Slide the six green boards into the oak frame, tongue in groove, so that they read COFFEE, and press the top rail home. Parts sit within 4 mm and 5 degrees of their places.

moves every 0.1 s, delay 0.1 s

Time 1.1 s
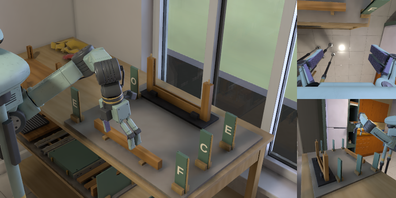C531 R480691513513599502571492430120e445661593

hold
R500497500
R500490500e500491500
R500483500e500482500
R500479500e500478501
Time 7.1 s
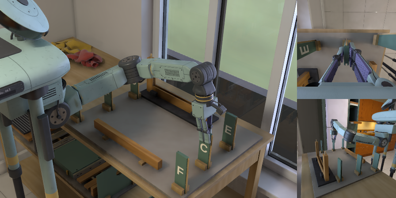C531 R555715551512598488429500429012e485682617

hold
R500486500
R499473502500497500500
R495465508500485500500
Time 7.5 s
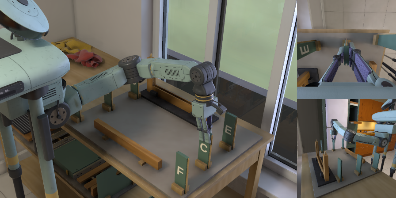C531 R555711551512598488430500429011e484679616

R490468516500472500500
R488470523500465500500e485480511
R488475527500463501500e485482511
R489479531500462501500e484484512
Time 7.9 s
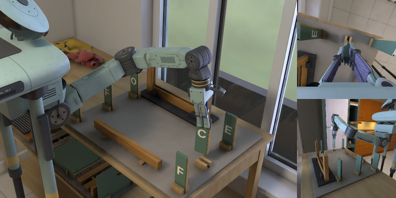C531 R552700556516598492456500410011e480672618

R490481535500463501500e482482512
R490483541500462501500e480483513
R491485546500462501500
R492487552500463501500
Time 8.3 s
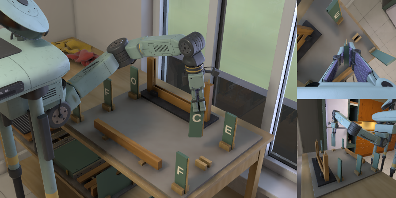C531 R547692571517599501508499400011e473665624

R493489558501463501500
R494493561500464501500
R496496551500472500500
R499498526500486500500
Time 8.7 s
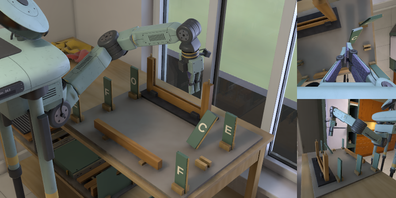C531 R544687593513599509557500418000e463661630

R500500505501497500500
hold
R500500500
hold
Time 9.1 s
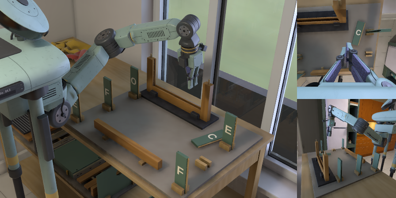C531 R543687600512599510567500426000e461660631

hold
R507500499501502494540
R514502498503505487540
R523510498504507479540
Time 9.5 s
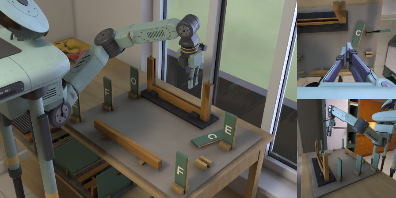C531 R545687600517598511565497424001e460661632

R531519498505509473540
R536528499504509474540
R537536500503509481540
R537545501500508499535
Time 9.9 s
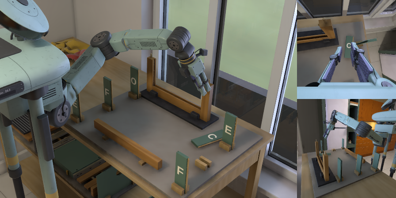C531 R558695600549586514553483417034e456670639

R536550503497507516500
R532548502496505525500
R528544502496503526500
R524537501496502523500
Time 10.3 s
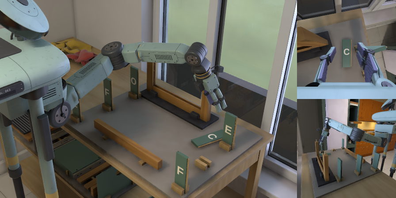C531 R571713601535594507548489413064e469676632

R521533501496501520500
R517528500498500517500
R511522500499500512500
R506517499500500506500
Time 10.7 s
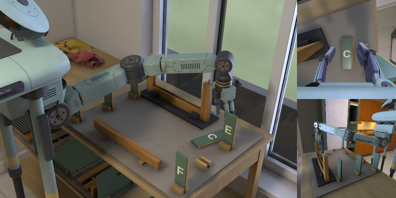C531 R579726601506600501548498412064e488682612

R502511501
R500507501
R500504500500500500500
hold
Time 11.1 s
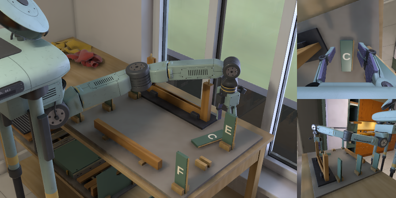C531 R581732601500600500548500412064e492684606

hold
hold
R500514500
R500529500
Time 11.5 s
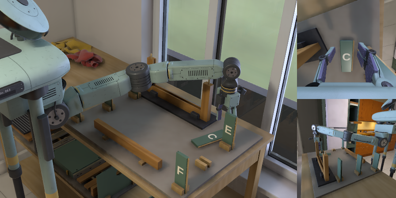C531 R581732601500600500548500412064e492684606

R500536500
R499529500
R499517499
hold
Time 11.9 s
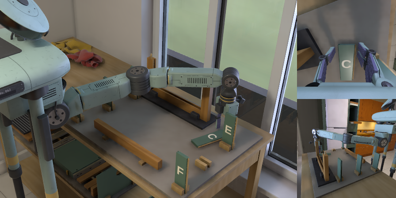C531 R581745601500600500548500412064e491691609

hold
R500499500500500500460
R500500500500500500460
R500500500500500500460
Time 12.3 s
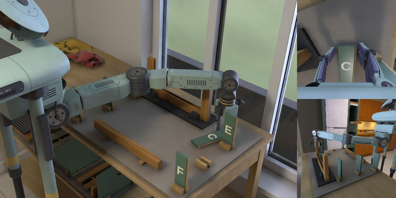C531 R581746601500600500548500412064e491691609

R500500500500500500460
R500500500500500500490
R500500500500500500490
R500500500500500500490
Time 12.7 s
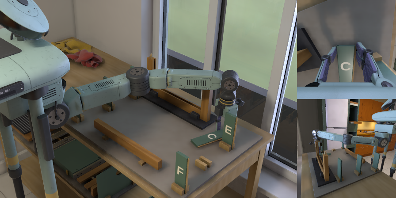C531 R581746601500600500548500412054e491691609

hold
hold
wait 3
R498486504
R496472508501499498500
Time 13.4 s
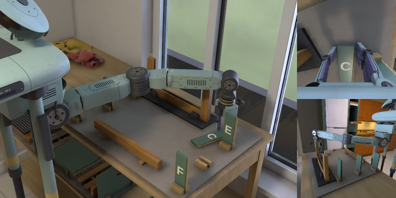C531 R581746601500600500548500412054e491691609

R492466509504498492500
R488469508508497486500
R486472506509497483500e466485543
R484469504512496480500
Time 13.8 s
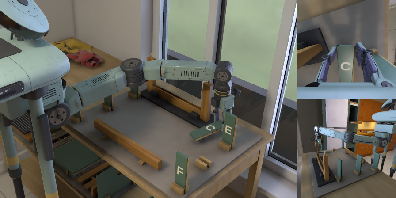C531 R577733605514599509551501414054e480683623

R483466500515495475500
R480465497519494471500
R478468496520494471500
R475471496522494470500e474477511
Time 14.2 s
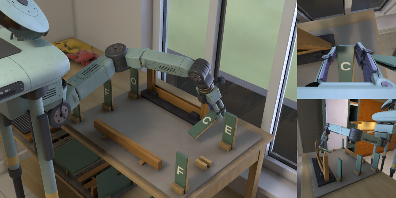C531 R570719605546582533558500418054e464671634

R474476497522493471500e486495509
R472481497523493471500e496500503
R471487498524493471500
R472493498524493473500e513489485
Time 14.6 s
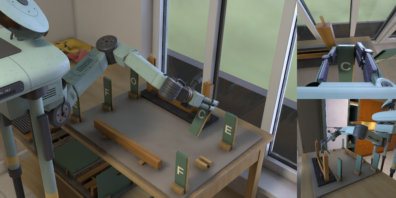C531 R560710603567548556564500423054e460670637

R475498497522493476500e522492479
R482503496517495482500e523500481
R490509497509497490500e518507488
R496511499504498496500e512506492
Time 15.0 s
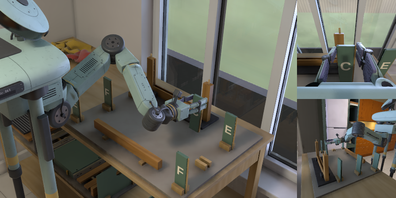C531 R550709602572505570570500428054e466667631

R499509500e507500493
R500505500e504497494
hold
hold
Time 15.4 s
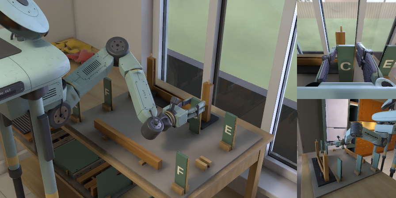C531 R549712602571500571571500429054e469668628

R500501501
hold
hold
R500502500
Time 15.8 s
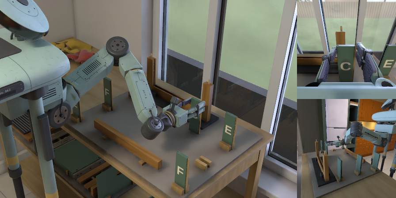C531 R549712602570500571571500430054e469667628

R500504500
R500505500
R500504500500500500520
hold
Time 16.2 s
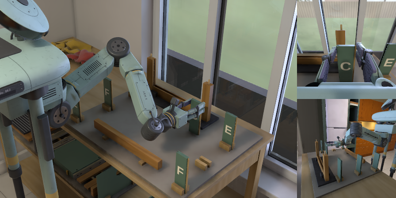C531 R549714602570500571571500430054e470668628

hold
hold
hold
hold
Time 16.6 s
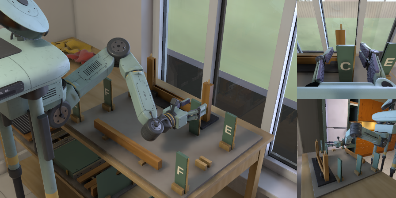C531 R549714602570500571571500430074e470669628

R500499500
R500491500
R500482500
R500471500
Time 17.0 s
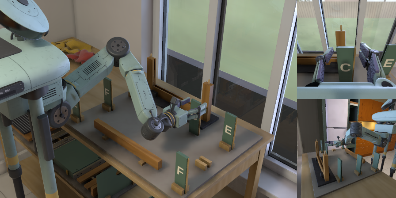C531 R549711602570500571571500430074e469667628

R500468500
R500477500
R500491500
hold
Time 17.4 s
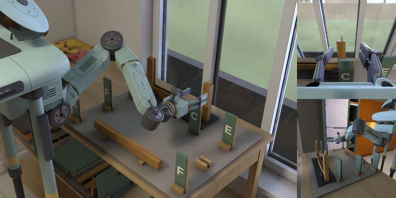C531 R549702602570501571571500430074e465662629

hold
R501494500496505504500
R502489499491510510471e468494521
R502487500487516518500e453514540
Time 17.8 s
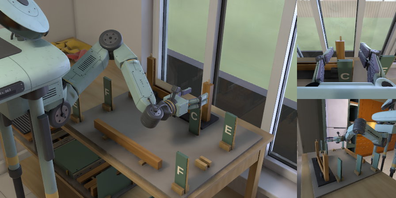C531 R549700602574509566566500425073e459660632

R502489499484522523500e446531546
R503489501485525526500e445523538
R502489501488527527500e453507522
R501489501493528528500e466499512
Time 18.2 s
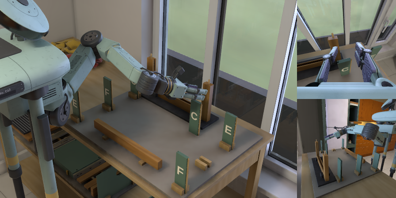C531 R550696602581543540543502410046e444668644

R500489502496529527500e480499506
R500490503501530526500e496500501
R500492504504531524500
R500495503506532522500
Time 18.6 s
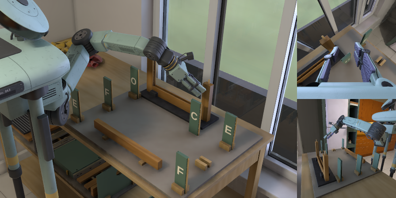C531 R550691603565576504497509400045e436667647

R501499504507532521500
R501503503507531522500
R501506501507529523500
R501508500507527522500
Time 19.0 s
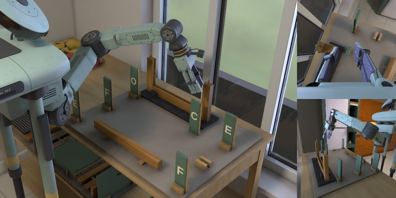C531 R550692604537592489452508413045e449667642

R501509500506524520500
R501512500504517514500
R500513500503509508500
R500511501
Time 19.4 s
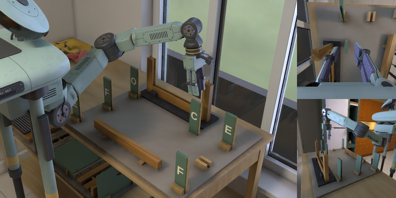C531 R551696604514598487431500428045e460666635

R500507500
hold
hold
hold
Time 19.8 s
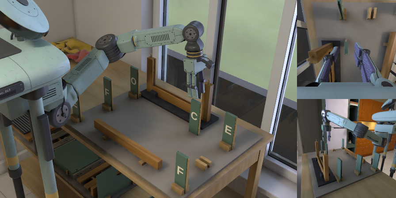C531 R551698604513598488430500429045e461668635

R500518500
R501535500500500500460
R501543501500501500460
R501536501500501500460
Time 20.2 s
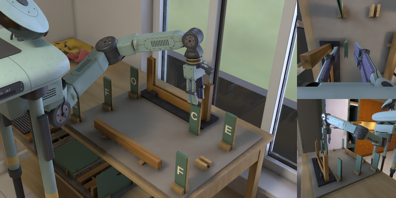C531 R551709604513598488430500429038e460673638

R499522501500500500462
R500507500
hold
hold
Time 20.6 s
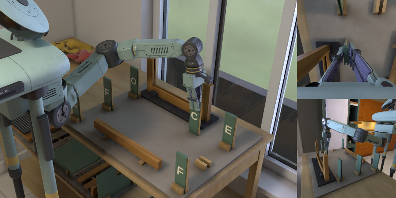C531 R551715604513599488430500429012e460675639

R500500500
hold
hold
hold
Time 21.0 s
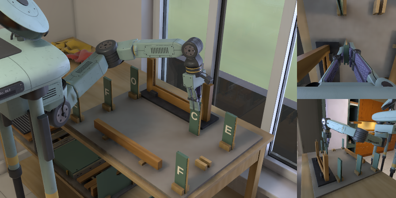C531 R551715604513598488430500429011e460675639

R500485500
R499471500500496500500
R496464501500483500500
R494468504500470500500
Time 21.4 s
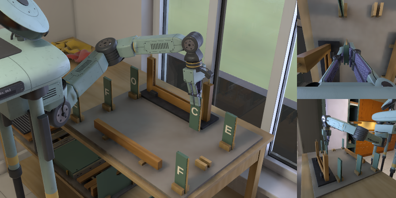C531 R551708604513598489433500426011e460673638

R492471506500462500500
R492475506500460501500
R493478507500459501500e492479494
R494480509500460501500e499491496
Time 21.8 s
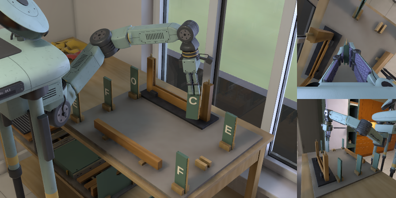C531 R547695607517599498487500401011e455660636

R495482513500460501500e499494497
R497484516500460500500e499488494
R498486520501460500500e498484492
R499489523501460501500
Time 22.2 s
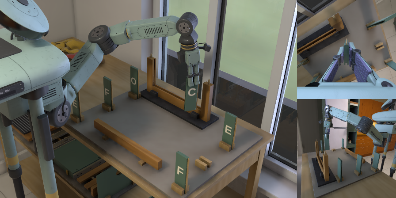C531 R546689612515599506536500407011e454658634

R501492527500460501500
R503495530500460500500
R504498531500460500500
R505501528500461500500
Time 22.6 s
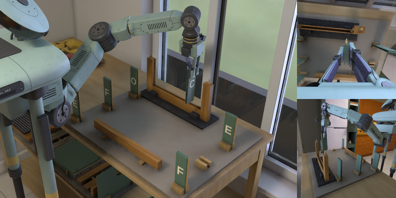C531 R546686625508599513585500447011e456653630

R506505524500461500500
R507507520500461500500
R507509516500460500500
R508510513500460500500
